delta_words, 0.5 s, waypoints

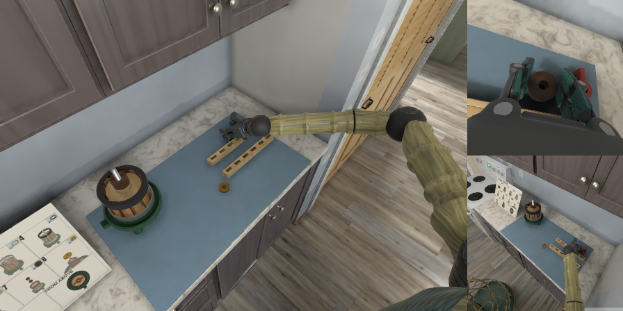R -20 875 852, -54 65 54, 70 -2 72, 50. Base. Camera 923, 0 78 63, 100 0 0

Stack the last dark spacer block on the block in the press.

R left 1 up 26 tipright 1 close 10 B500500500
